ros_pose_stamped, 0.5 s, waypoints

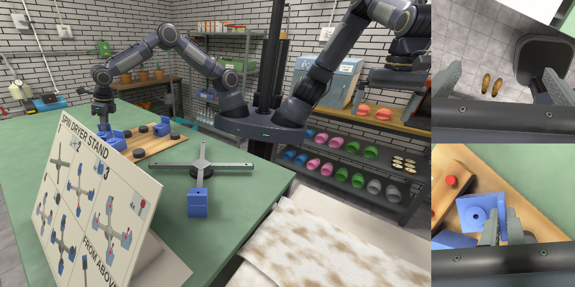R 506 -594 893, 9 -17 -98, -89 -46 0, 9. L 361 383 1068, 0 0 -100, 0 -100 0, 110. Base. Camera 1032 156 1250, -81 -34 -48, -39 92 2
right_pose: {position: {x: 0.5062, y: -0.5939, z: 0.8933}, orientation: {x: 0.852, y: -0.515, z: 0.082, w: 0.049}}
right_gripper: {position: 0.0089}
left_pose: {position: {x: 0.3609, y: 0.3828, z: 1.0677}, orientation: {x: -1.000, y: 0.000, z: 0.001, w: 0.000}}
left_gripper: {position: 0.1100}
base: {forward: 0.0000, left: 0.0000, turn_left: 0.000}

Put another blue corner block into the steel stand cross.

right_pose: {position: {x: 0.5087, y: -0.5904, z: 0.9314}, orientation: {x: 0.879, y: -0.467, z: 0.085, w: 0.043}}
right_gripper: {position: 0.0000}
left_pose: {position: {x: 0.3611, y: 0.3826, z: 1.0678}, orientation: {x: -1.000, y: 0.000, z: 0.000, w: 0.000}}
base: {forward: -0.0001, left: 0.0000, turn_left: 0.000}
